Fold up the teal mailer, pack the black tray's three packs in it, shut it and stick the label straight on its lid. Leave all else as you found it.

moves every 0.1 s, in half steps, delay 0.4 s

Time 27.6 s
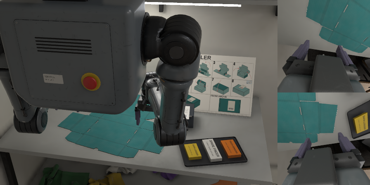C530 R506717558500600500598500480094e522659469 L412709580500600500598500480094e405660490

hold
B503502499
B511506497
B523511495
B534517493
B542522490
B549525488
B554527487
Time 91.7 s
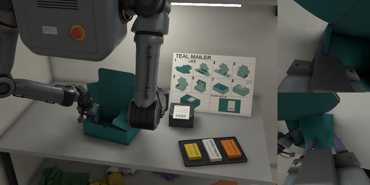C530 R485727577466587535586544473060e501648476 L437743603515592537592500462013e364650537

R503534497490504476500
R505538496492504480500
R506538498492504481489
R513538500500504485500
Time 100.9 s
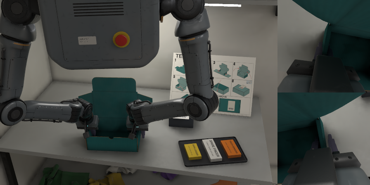C530 R493743572503592539600500493030e550653498 L437743576503592539600500492013e387650491

hold
R500458500 L500500500
R502416498
R508406494
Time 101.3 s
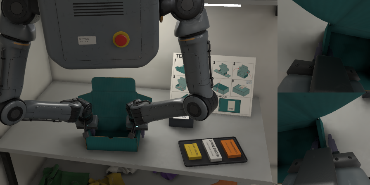C530 R493742573503592539600500493030e549653498 L436743577504592539600500492013e387650491

R516416486
R539446465
R563482445498500500540e571470465 L502500504
R581506443492496498500 L514500524500496500500
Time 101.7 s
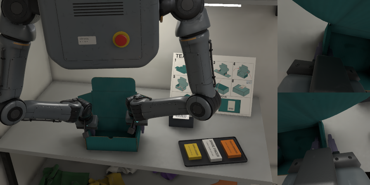C530 R493733573502592539600501493030e553652497 L436743577503592539600500492013e387650491

R589512457486492498500 L523500548500492500500
R590514467482492500500 L529500562500490500500
R590516467480490500500 L529500560500492500500
R593518465478488500500 L527500558500492500500
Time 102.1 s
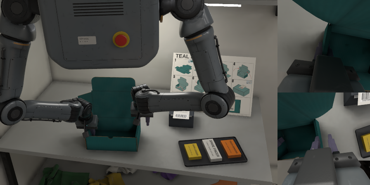C530 R501721565502592538600501493030e565648493 L436743577504592539600500492013e387650491

R592516467478488500500 L523500554500492500500
R595516465478488500500 L516500534
R595516465478488500500e458506473 L504500510500498500513
R593516465476490500500e464514495
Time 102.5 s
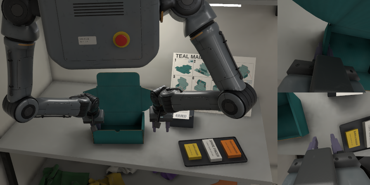C530 R521724557501596526600499499052e575639478 L442742589501592539600500498013e396653500

R586514469478490500500
R552508483486494500500
R516504494
hold
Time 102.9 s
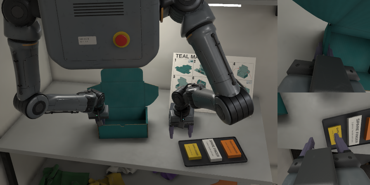C530 R541728549500599511600500508070e568637467 L446742597500592539600500502013e401654507

hold
hold
hold
hold
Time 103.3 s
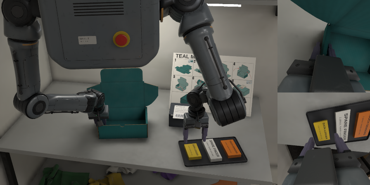C530 R554730545499600500599501512070e564639469 L446742597500592539600500502026e401654506

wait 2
R500500502 L500500504
hold
R500500502
hold
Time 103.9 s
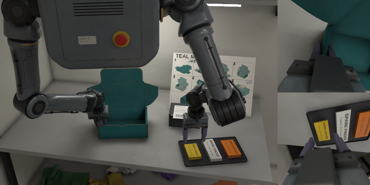C530 R553730545500600500599500513070e564639469 L446742597500592539600500502026e401654506

hold
R496540500500498500497 L500454500
R494576500 L498410500500502500529
R496568498 L490396500500504502500
R500544498 L480402502500510504500
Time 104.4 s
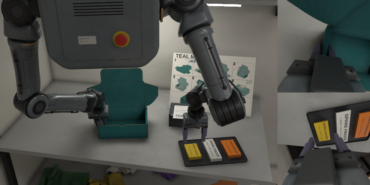C530 R553730545500600500599500513070e564639469 L446742597500592539600500502026e401654507

R502524500 L466420502500520508500
R500514500500500500460 L448436503498530514500
R498506500500500500460 L438446503498534516500
R498502500500500500460 L438450503498534514500
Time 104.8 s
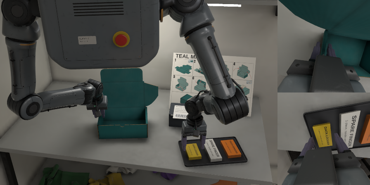C530 R552741545499600499599501513067e567640473 L445727597500592539600500501026e396653504

R498502500500500500490 L438452501498534514500
R498496500500500500490 L444454503498530512500
R498458500500500500490 L462472503500518508500
R498416504 L488492500
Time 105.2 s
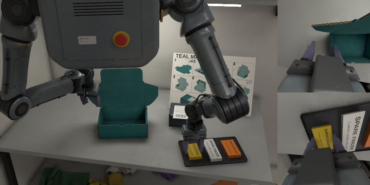C530 R553745545500600500599500513055e568640474 L435711598500592539598509480055e387651500

R488408520
R473422542500502500500
R457450565
R447478581498504500500
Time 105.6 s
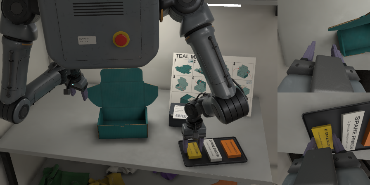C530 R552741545500600500599500513055e567640473 L423702598500593538590516460055e389651493

R443490589498504500500
R441492591500504500500
R441492589500504500500
R441490585500504500500
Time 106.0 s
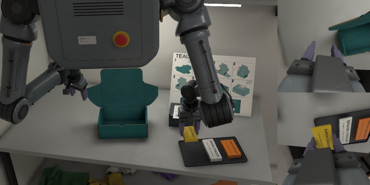C530 R547725553499600500599501512055e555645475 L423702598500592538590517460055e389651493

R433492581502504500500
R427494571502504500500
R415496547500504500500
R402498527
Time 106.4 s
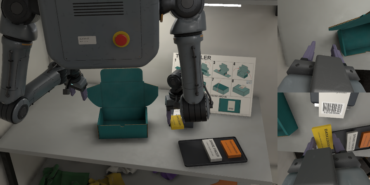C530 R534723573499600499600501509055e543653494 L423702598500592538590517460055e389651494

R396500513500502500500
R396500509
R394502508502502502500
R394502508
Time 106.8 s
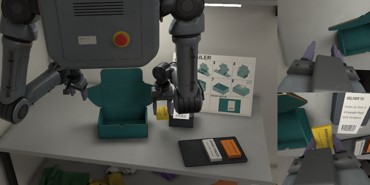C530 R518722588500600500600500506055e539655508 L423702598500592538590517460055e389651494

R396500507500502500500
R396500507500504500500
R394500508e457488555
R402500509
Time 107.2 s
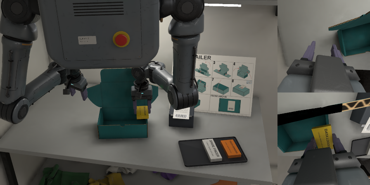C530 R494722591500600500600500504055e536654516 L423703598500592538590517460055e389651494

R442500505
R480500500
hold
L502500500
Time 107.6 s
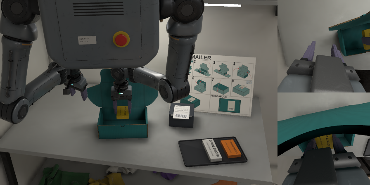C530 R471722592500600500600500502055e527652528 L423703598500592538590517460055e389651494

hold
hold
R500534500
R500568500500502500500
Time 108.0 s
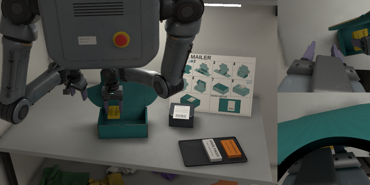C530 R463723593500600500600500502055e524651531 L423703598500592538590517460055e389651493

R502580502
R502578500
R502560500
R502540500
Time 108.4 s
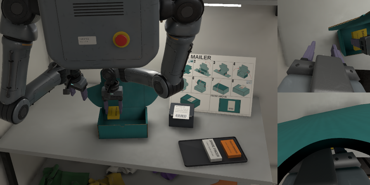C530 R463725593500600500600500503055e524651533 L423702598500592538590517460055e389651494

R500522500
R500514500500500500511
hold
R500502500
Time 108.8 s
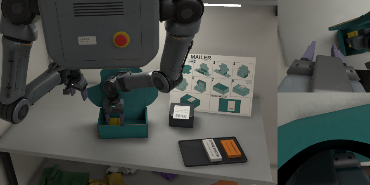C530 R464742593500600500600500502055e523648539 L423702598500592538590517460055e389651494

hold
hold
hold
hold
